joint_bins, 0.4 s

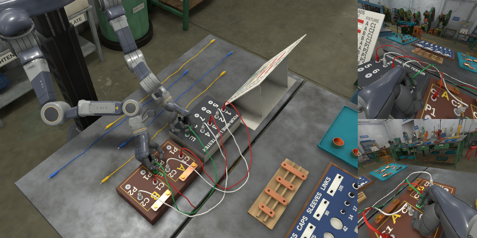R joints 13 53 -62 62 -8 -70 132, 721 -130 84, 67 26 -69, 36 -93 0, 6, tips 18 32 106, 18 63 108, 6 43 74, -10 41 65, -21 39 59. L joints -13 41 -14 67 -20 -58 94, 703 14 109, 52 -50 -69, -69 -72 0, 7, tips 18 -31 106, 18 -63 107, 6 -43 74, -10 -40 65, -22 -40 58. Torso joints 555. Base. Camera 1149 -499 1058, -42 46 -78, 74 67 -1

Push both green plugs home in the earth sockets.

126 125 128 119 124 137 133 16 128 128 128 128 128 128 128 128 128 128 128 128 128 128 128 128 125 128 120 126 138 132 18 128 128 128 128 128 128 128 128 128 128 128 128 128 128 129 128 128 128 128
